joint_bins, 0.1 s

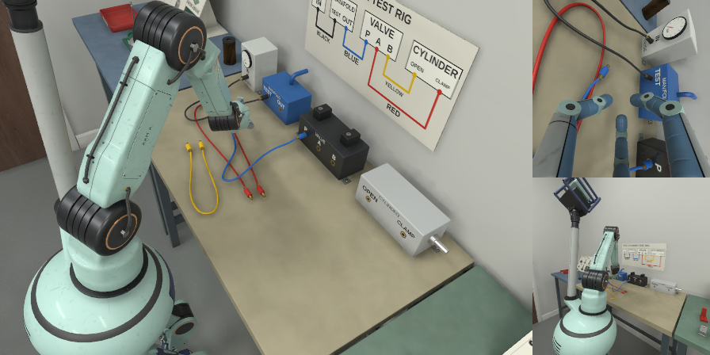R joints -32 28 123 -32 -30 70, 436 384 92, 45 65 -61, 89 -23 40, 30, tips 0 -23 146, 20 12 146, -19 12 146. Torso joints 280. Base. Camera 45 -589 924, 31 61 -73, 90 -43 2

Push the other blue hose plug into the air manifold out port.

128 132 125 112 127 136 53 128 128 128 128 128 128 128 128 128 128 128 128 128
